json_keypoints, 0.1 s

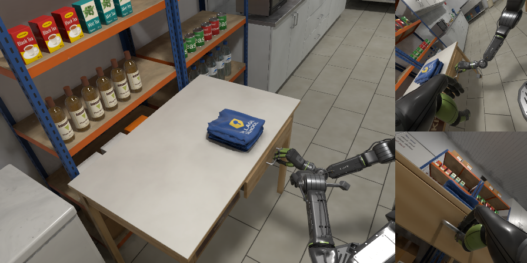R 596 -148 733, 91 -1 -41, 41 1 91, 0, tips 15 37 124, 20 51 125, 3 52 124, -13 54 122, -28 50 109. L 370 133 913, 5 -7 -100, -47 88 -9, 40, tips 14 -20 125, 21 -75 125, 4 -74 125, -13 -75 122, -28 -77 110. Base. Camera 206 924 1872, 49 -59 -64, -82 -57 -10
{"right": {"points": [486.9, -147.0, 782.3, 592.4, -148.1, 724.2, 600.6, -147.8, 742.4], "thumb": [15.3, 36.9, 123.6], "index": [19.6, 51.3, 125.1], "middle": [3.3, 52.5, 124.3], "ring": [-12.9, 53.7, 122.2], "little": [-27.8, 49.7, 109.2]}, "left": {"points": [364.6, 141.7, 1032.2, 356.0, 159.1, 910.0, 384.3, 106.5, 915.2], "thumb": [14.4, -19.6, 124.7], "index": [21.0, -74.7, 125.3], "middle": [4.2, -74.5, 125.5], "ring": [-12.6, -74.7, 121.6], "little": [-27.8, -76.6, 109.5]}, "base": [0.0, 0.0, 0.000]}

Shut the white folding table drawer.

{"right": {"points": [489.5, -150.6, 781.4, 594.9, -151.2, 723.3, 603.1, -151.2, 741.5], "thumb": [19.3, 68.9, 107.6], "index": [19.2, 32.8, 116.4], "middle": [4.8, 44.8, 120.5], "ring": [-11.7, 47.8, 119.8], "little": [-26.7, 47.6, 108.7]}, "left": {"points": [364.7, 141.5, 1032.2, 356.0, 159.2, 910.0, 384.3, 106.4, 915.2], "thumb": [14.5, -19.6, 124.7], "index": [21.0, -74.2, 125.7], "middle": [4.2, -74.6, 125.4], "ring": [-12.6, -74.3, 121.3], "little": [-27.7, -76.3, 109.4]}}
